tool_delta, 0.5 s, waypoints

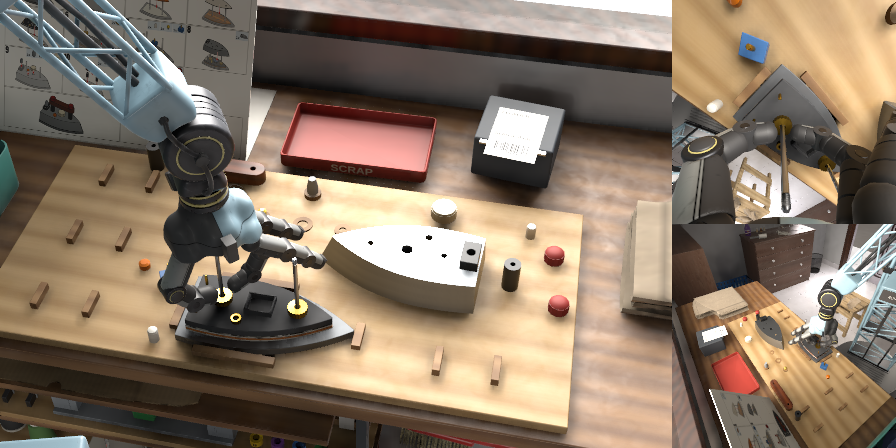R -163 1025 902, 3 100 2, 86 -4 51, 15, tips 0 -20 159, 30 127 154, 0 18 161, -30 126 155. Base. Camera 1088, -1 71 71, 100 2 0

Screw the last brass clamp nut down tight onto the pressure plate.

R503500499499504388503t500498503i500501499m500500500r500499501 B500500500
